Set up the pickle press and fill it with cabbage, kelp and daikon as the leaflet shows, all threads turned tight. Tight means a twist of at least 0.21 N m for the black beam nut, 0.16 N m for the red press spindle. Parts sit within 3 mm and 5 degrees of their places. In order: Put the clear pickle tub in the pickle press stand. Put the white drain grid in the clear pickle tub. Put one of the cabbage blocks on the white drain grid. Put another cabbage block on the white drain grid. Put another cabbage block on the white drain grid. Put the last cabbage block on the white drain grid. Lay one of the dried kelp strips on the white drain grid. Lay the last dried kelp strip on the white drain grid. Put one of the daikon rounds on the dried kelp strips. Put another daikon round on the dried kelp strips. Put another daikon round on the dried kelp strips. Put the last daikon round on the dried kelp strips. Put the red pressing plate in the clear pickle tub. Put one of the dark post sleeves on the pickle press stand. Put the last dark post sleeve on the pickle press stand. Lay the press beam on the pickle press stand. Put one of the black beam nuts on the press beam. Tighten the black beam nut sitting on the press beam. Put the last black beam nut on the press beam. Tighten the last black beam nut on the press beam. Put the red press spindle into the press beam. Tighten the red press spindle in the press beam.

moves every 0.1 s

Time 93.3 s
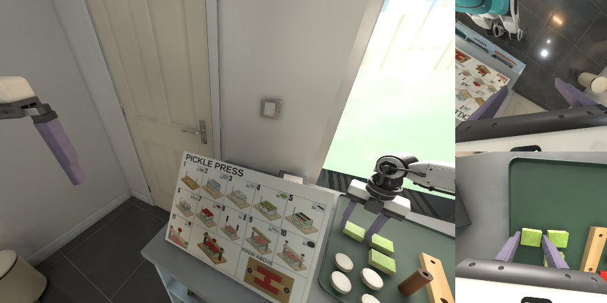C531 R607624328500600500572500431058e623534259 L413548302500600500403500475128e371509246

hold
R499500500
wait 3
R500500500500500500497
hold
R500500500500500500496
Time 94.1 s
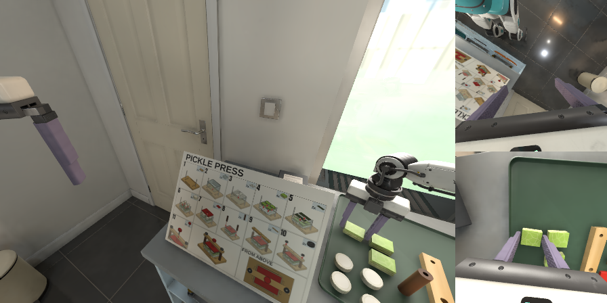C531 R606624329500600500572500431055e623534259 L413548302500600500403500475128e371509246

hold
R500500500500500500497
hold
hold
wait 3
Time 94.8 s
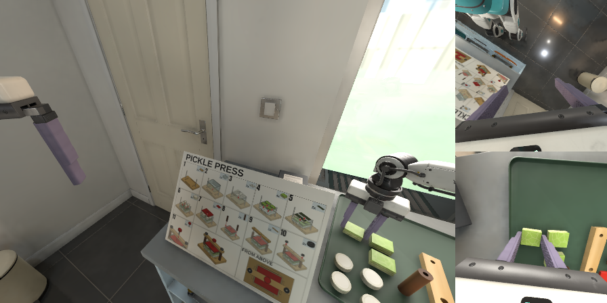C531 R606624329500600500572500431052e623534259 L413548302500600500403500475128e371509246

R500491500
R501481500500501500500
R503474504501504500500
R507472507501507501500
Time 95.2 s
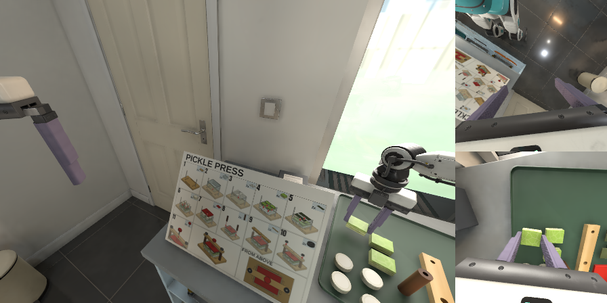C531 R607616330500600501570501428052e624532258 L413548302500600500403500475128e371509246

R513470513502509501500
R518470518502511501500e495489505
R518472519502510501500
R517476517501509501500
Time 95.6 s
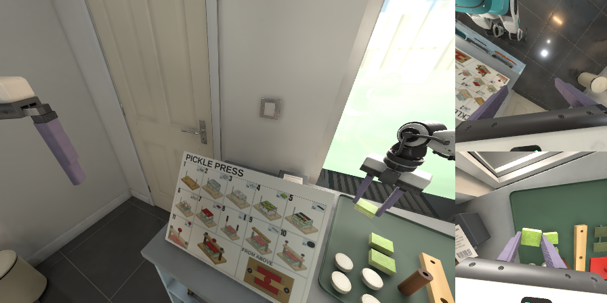C531 R615603337498600504558504419052e622528259 L413548302500600500403500475128e371509246

R513483513501507500500
R508489509501504500500
R504495504
hold
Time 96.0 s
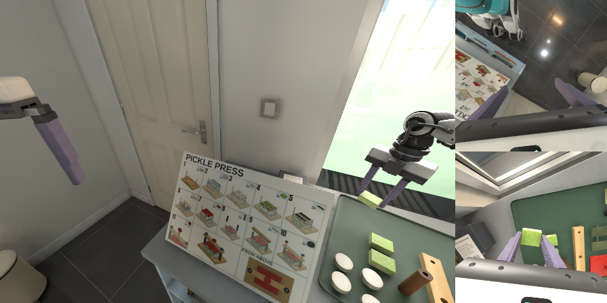C531 R618599340498600505553505416052e620527262 L413548302500600500403500475128e371509246

R500500500
hold
B500500501
B500500506
B500500517
